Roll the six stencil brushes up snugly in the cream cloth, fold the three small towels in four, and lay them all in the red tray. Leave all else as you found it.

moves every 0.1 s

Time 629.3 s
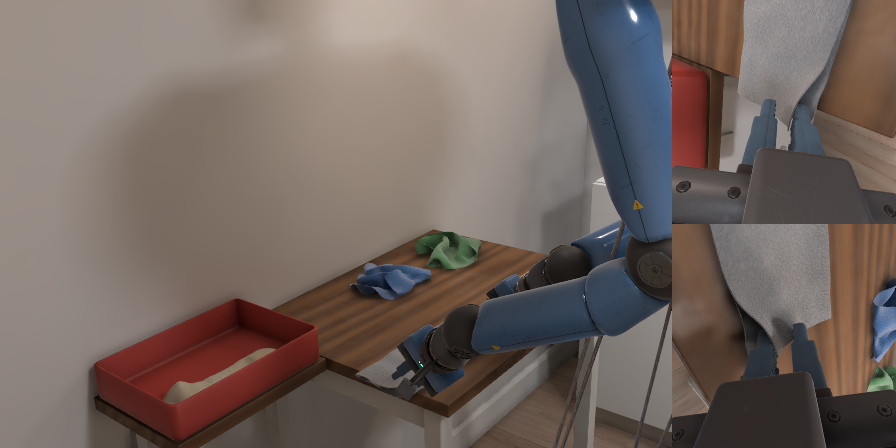C519 R555671576444571543449429549018e658592557 L517671536464569562552570451018e588587455

R500497500 L500497501
R503497497 L503497497
R506497494 L506497494
R509497492 L509497491
R510496491 L510496491
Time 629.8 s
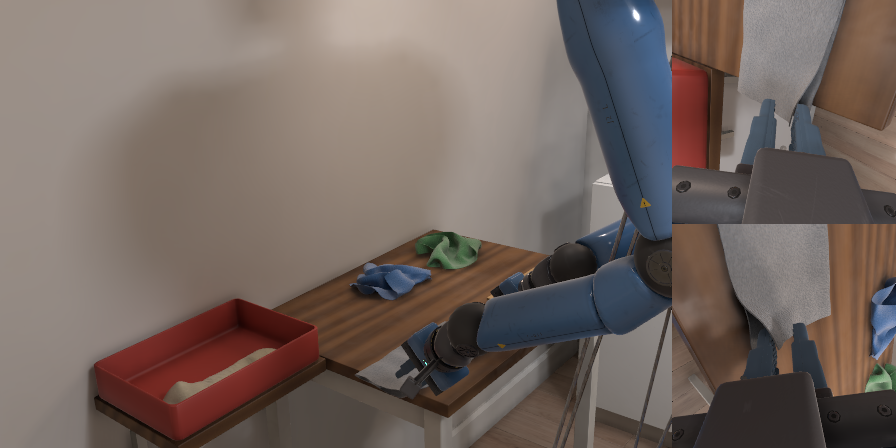C519 R557670574444571543449429549018e660591558 L520670534464569562552570451018e591586453

R509496491 L509496491
R508496492500500500503 L507496493500500500503
R507494497499499500500 L502492497498498494500
R505491501497499500506 L497488501496495489506
R505488504496499500500 L493485503494494487500
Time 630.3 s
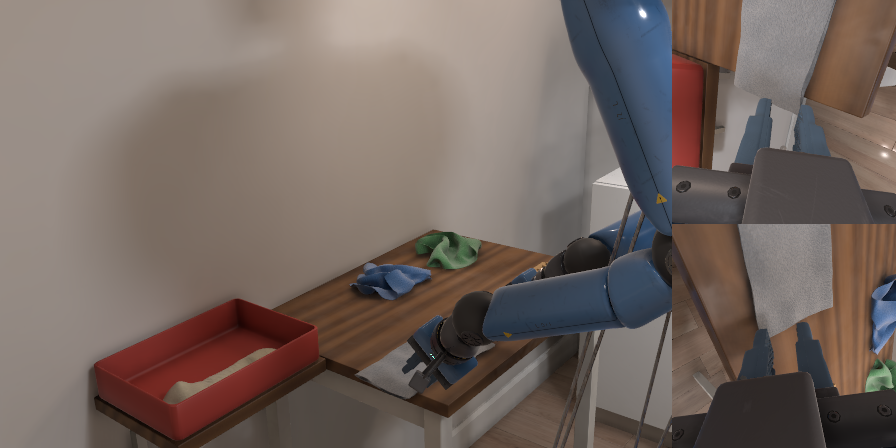C519 R561666571443571541448430550024e665589561 L522666532468574559559565451024e594584451

R506486505496498499503 L491483504494494486503
R506486505496498499500 L490482504494494486500
R507486505497498500503 L491483504494494486503
R507488505497499500500 L491485504494494486500
R506489505497499500500 L492488503495494486500
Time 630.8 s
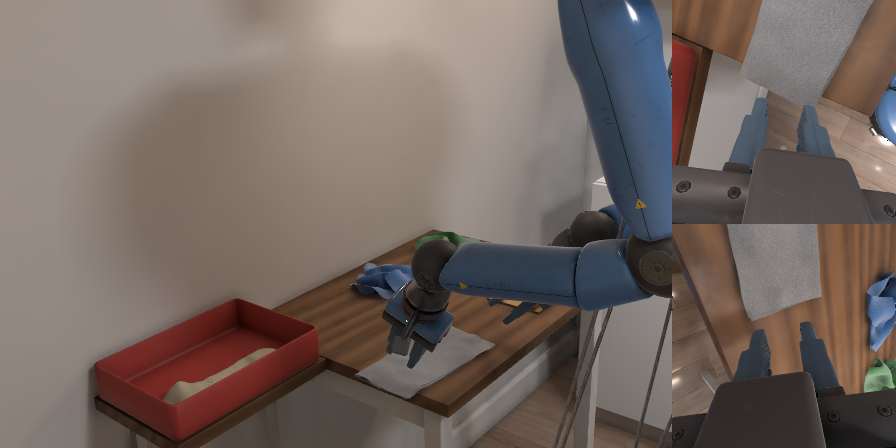C519 R565659574443575534446434553030e673587557 L517657534483587547579541453030e588588458

R503492504497499500500 L493494502497492486500
R502494504497499500500 L494500500498490487500
R502495504498499499500 L494502500498490488500
R503496503498499499500 L494502500498489488503
R502496503498499500500 L495503500498489487500
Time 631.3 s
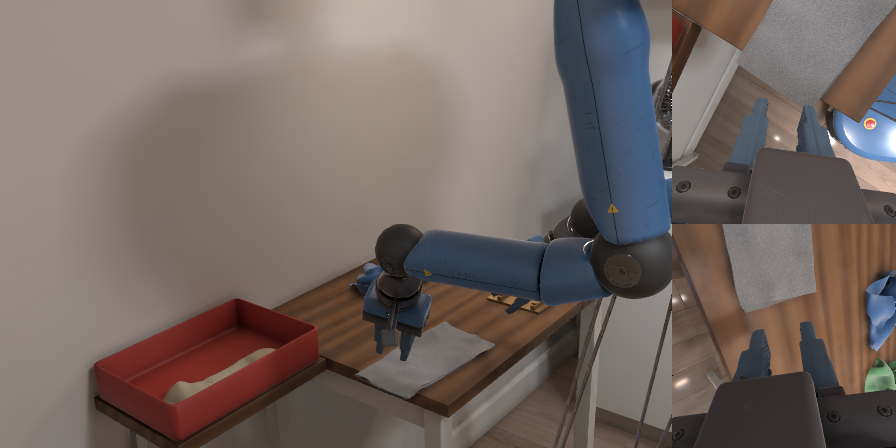C519 R567656576443577529444438555030e676585552 L513656534497591541593517468030e581591466

R502497503498499500500 L495503499498489487500
R502497504498499500500 L494502500498489488500
R502496504498499500500 L494502500498489488500
R501496504498499500500 L494502500499490488500
R501496503498499500500 L494502499499490488500
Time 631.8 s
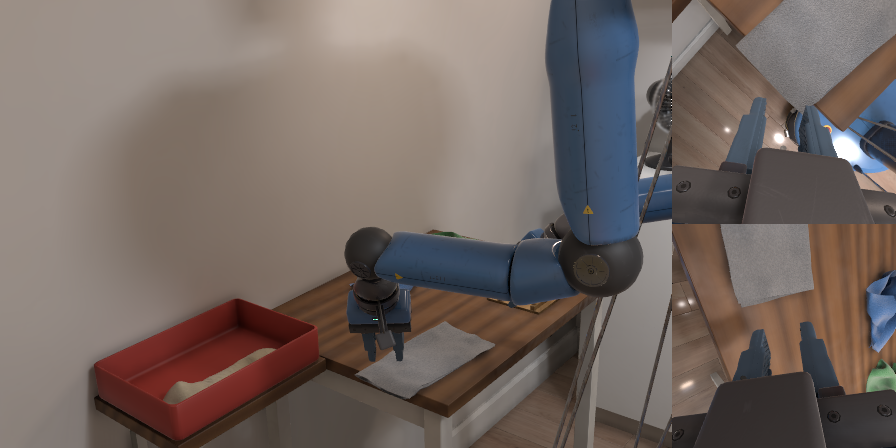C519 R568654577442578525443440556030e676585547 L511657534509592539599496486033e573593472

R501496503497499500500 L495503499498489488500
R501496504497499500500 L495503500498489488503
R501496504498499500500 L494503500498489488500
R501497503498499499500 L494503499498489487500
R501497503498499499500 L494503499498489488500
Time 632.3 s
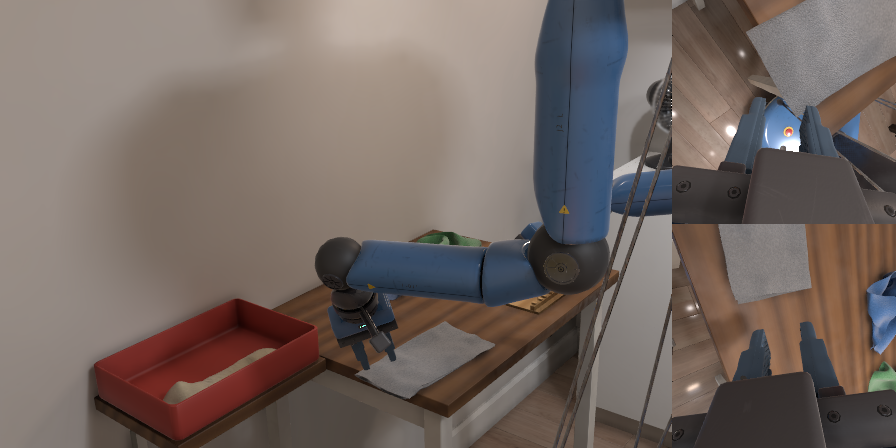C519 R568652579442579520442443558030e675585542 L507659533524589539595470509036e565594477

R500497504498499500500 L494503500499489488500
R501497504498499500500 L495504499499490488500
R501497503498499500500 L495504499498490488500
R500497503497499500500 L495504499498489488500
R500497503 L495504499498489488503
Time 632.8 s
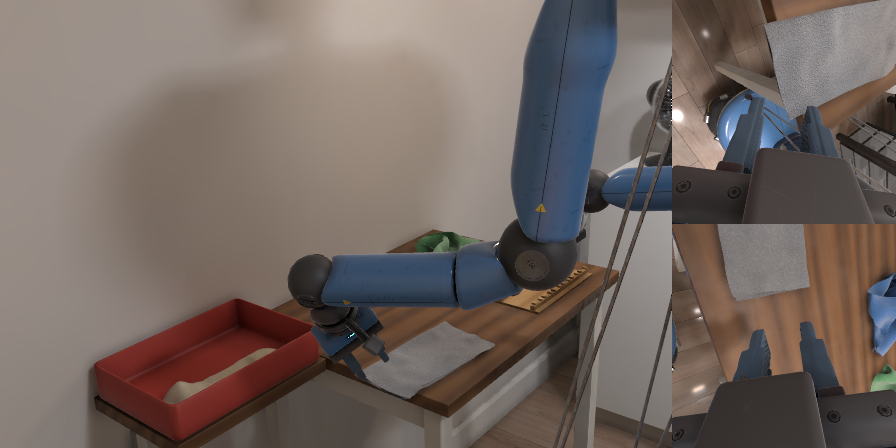C519 R569650581442580515440445559030e673585538 L504661533535583543582450529036e556594480

R500497503498499500500 L495505499498489488500
R501498503498499499500 L494505499499489488500
R500498504498499499500 L494505498499489488500
R500498503497499500500 L494505499498489488500
R499498503497499500500 L495506499498490488500
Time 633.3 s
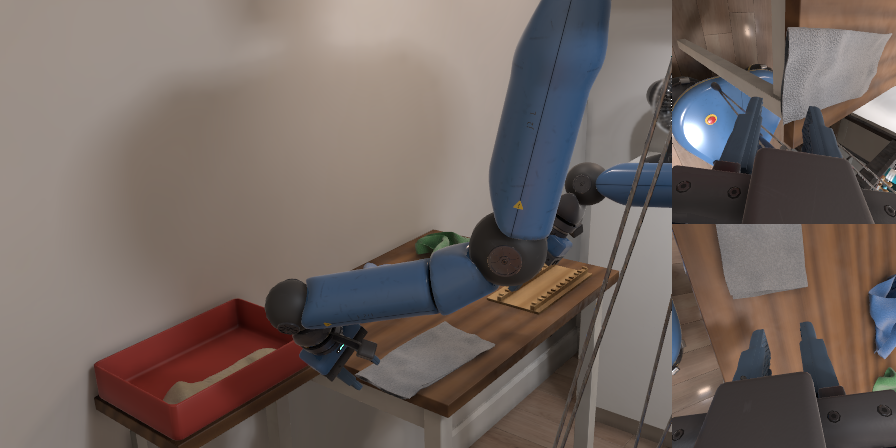C519 R569649583442581511439448560030e669586536 L502664532544576549562436544039e547592483

R499498503 L496506498498490489500
L497504498499494493500
hold
hold
hold
